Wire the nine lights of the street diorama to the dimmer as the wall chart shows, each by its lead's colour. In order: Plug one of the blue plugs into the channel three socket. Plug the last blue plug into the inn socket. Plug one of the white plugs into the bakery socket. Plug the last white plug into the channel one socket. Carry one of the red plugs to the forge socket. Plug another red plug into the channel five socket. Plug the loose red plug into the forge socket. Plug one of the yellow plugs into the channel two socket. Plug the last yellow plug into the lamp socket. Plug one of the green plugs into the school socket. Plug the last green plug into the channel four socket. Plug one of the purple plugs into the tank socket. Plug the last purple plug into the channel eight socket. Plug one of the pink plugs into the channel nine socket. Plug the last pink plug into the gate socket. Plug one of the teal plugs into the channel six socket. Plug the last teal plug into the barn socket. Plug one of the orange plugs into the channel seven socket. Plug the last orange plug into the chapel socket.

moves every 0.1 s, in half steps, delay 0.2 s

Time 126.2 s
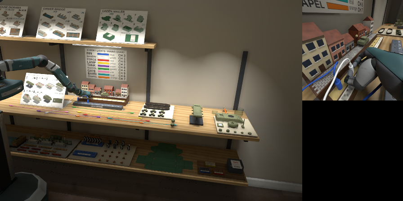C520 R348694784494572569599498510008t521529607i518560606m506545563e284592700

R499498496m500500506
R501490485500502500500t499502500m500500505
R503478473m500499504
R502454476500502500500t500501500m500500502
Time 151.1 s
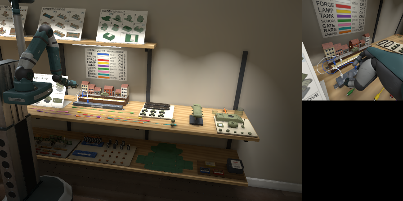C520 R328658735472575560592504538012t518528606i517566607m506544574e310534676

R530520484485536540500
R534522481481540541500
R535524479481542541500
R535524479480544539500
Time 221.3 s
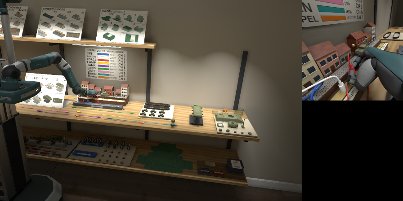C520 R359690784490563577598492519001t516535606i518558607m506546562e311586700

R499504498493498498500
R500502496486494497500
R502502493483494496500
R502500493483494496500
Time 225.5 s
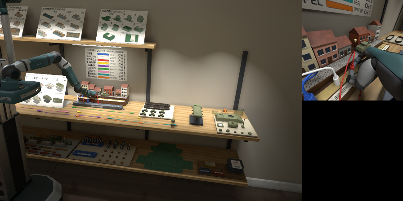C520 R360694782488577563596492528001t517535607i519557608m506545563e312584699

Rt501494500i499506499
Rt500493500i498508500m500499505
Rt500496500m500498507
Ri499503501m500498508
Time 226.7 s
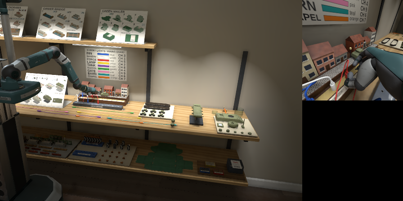C520 R360679777489576564596492526012t517527607i517566608m506543574e311569695

R459412443
R451438431
R450462429
R459478441
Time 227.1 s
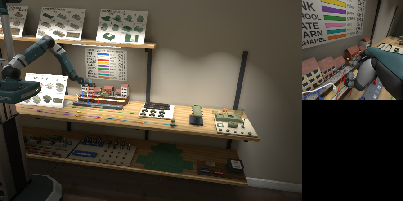C520 R353660767490576564596491526012t517527607i517566608m506543574e304550686

R469486456501500502500
R480494475
hold
R498500501
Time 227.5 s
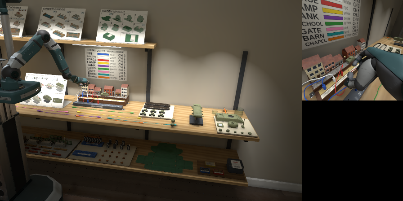C520 R347657757490576564596492525012t517527607i517566608m506543574e301543681

hold
R500500500499500503500
R502504493497506510500
R501510487494512519500
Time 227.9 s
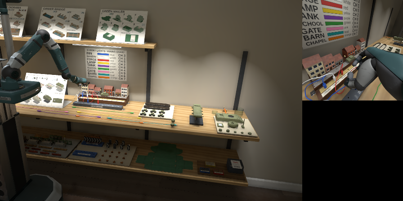C520 R347657757489576564597493525012t517527607i517566608m506543574e301542681

R502516482494518530500
R502518478491524538500
R503522473488528541500
R501524470485534544500
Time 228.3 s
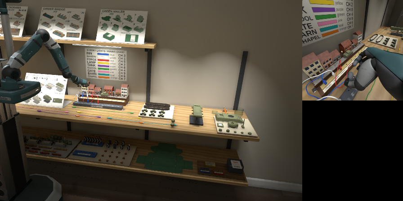C520 R347660753482576562598513513012t517527607i517566608m506543574e301541680

R501524468483538545500
R503524467483540545500
R503526467481540541500
R501526468479540540500
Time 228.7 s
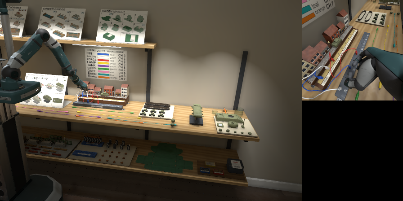C520 R346665747473575560588545484012t517527607i517566608m506543574e302541679

R499526468476542539500
R499524468475544535500
R499524468474544533500
R497524469471544530500
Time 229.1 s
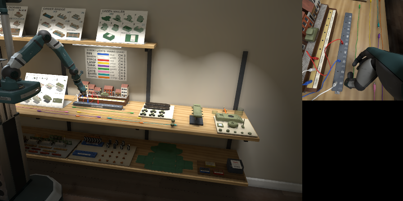C520 R346671740470577557562561451012t517527607i517566608m506543574e305544680

R496526472468544529500
R496526472467546527500
R494526472464544524500
R494526472463542522500
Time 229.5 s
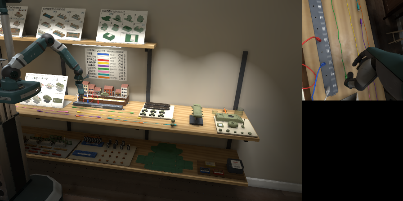C520 R345676733471582549527556422012t517527607i517566608m506543574e309551684

R493528475460542519500
R493530475457542516500
R493532475456540514500
R493534475457536512500
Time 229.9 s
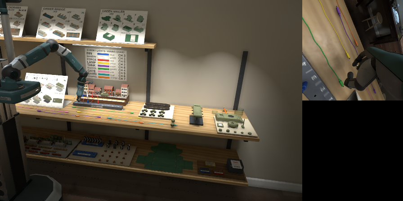C520 R344682727472590533492532406012t517527607i517566608m506543574e314564689

R494540479460530508500
R496544484468524506500
R496548491480514503500
R499544496
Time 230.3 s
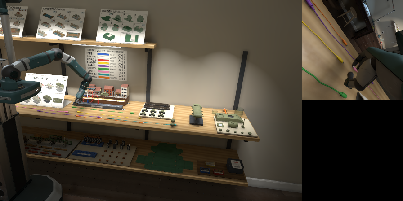C520 R343691722471595512469503405012t517527607i517566608m506543574e318581693

R499528498
hold
hold
hold
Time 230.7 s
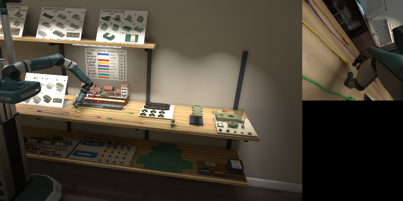C520 R342697721471595510467499406012t517527607i517566608m506543574e319587694

R507506485501502502500
R511514468501502504500
R513526461502504506500
R511534466t500504500i500496500
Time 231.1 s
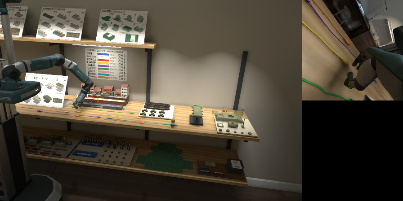C520 R344698718470595511466500406012t517527607i517566608m506543574e321588693

R506534481503502501500t500503499i500497499
R502528495t500504500i500497500
R500516500500500500500t500501499i500498499
Rt500501500i500499500
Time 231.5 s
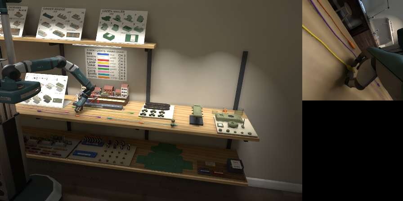C520 R345705714468594512464500407008t517530606i518563608m506543574e324592691

Rt500500499i500498500
Rt500501500i500497500m500500497
Rt500502499
Ri500497499m500500497
Rt501502499i501497499m500500497
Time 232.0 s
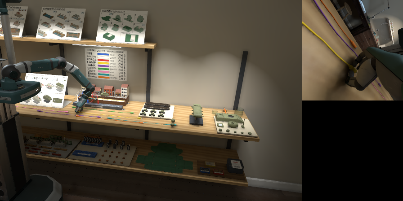C520 R345706713468594512464500407005t517532606i518561607m506543572e324592691

Ri500497500m500500497
Ri500498500m500500497
Rt500502500i500498500m500500497
Ri500498500m500500497
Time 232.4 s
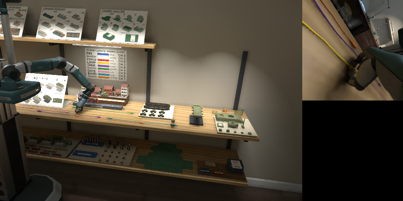C520 R345706714468594512464500407002t518533605i518559606m506543568e324593691

hold
Rt500502500m500501498
Ri501497499
R500500500t500503499i501496499
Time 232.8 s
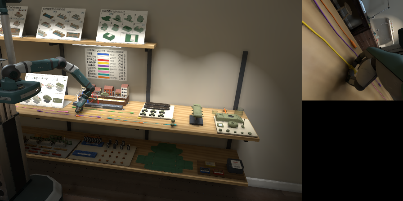C520 R345706714468594512464500407002t518534605i518558607m506544565e324592691

R500488500t500504498i501495498m500501499
R500474500502498499500t500505498
R500470500511490502500t500504499i500496499m500500499
R503476501523480504500t499502500i500498499
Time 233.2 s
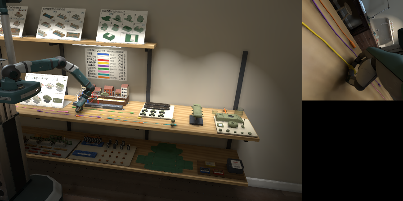C520 R345703714468594513465501406002t518535605i519558607m506545564e323590691

R503484501532470505500m500499501
R503490501537462503500m500499502
R501492504539456502500m500500503
R501492504540452500500i501497498
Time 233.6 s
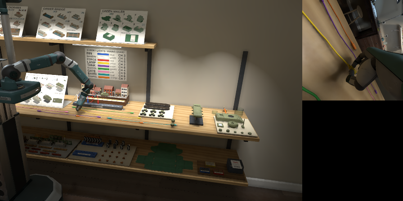C520 R345699714462589525484521403001t517535606i518558608m506544564e323579688

R502494506538450499500m500500501
R502496506535450497500
R503498507534448494500i500496498m500500499
R503498507531446493500t501503498m500500498
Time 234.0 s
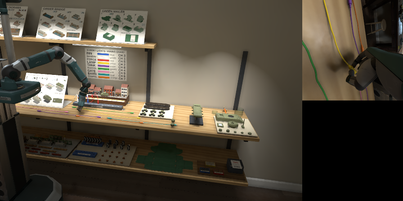C520 R345698716450580533523549416001t517535606i519558607m506544566e322571685

R503496507529446491500t501504498i501495498
R502498506528446489500t501505498m500501498
R501498508527444486500i501495497m500501498
R501496508524444485500t500505498i501494497
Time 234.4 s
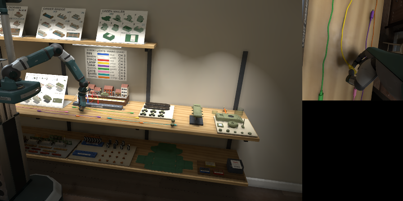C520 R346697717443577529552561440001t518535606i519557608m506544564e321565683

R499496509520444484500
R498498507519444482500
R499496509516444481500
R499496509516444479500
